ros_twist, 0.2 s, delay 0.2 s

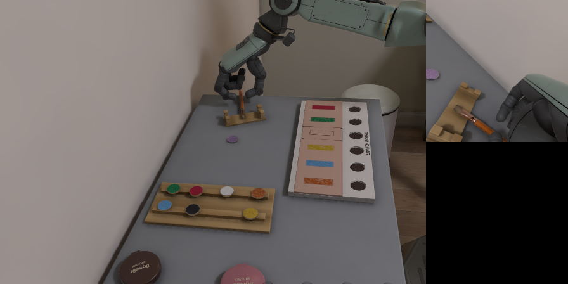R 705 -101 19, 0 5 -100, 98 19 0, 9, tips 22 37 128, 24 76 130, 8 52 89, -13 49 80. Base. Camera 546 811 548, 21 -79 -58, -98 -19 -11

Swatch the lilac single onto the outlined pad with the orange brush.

twist: {linear: {x: 0.000, y: -0.002, z: -0.027}, angular: {x: 0.00, y: 0.00, z: 0.00}}
gripper: {position: 0.005}
thumb: {thumb_x: 0.000, thumb_y: 0.016, thumb_z: 0.000}
index: {index_x: 0.000, index_y: -0.006, index_z: 0.000}
middle: {middle_x: 0.000, middle_y: 0.005, middle_z: -0.001}
ring: {ring_x: 0.000, ring_y: 0.002, ring_z: 0.007}
cmd_vel: {linear: {x: 0.000, y: 0.000}, angular: {z: 0.00}}
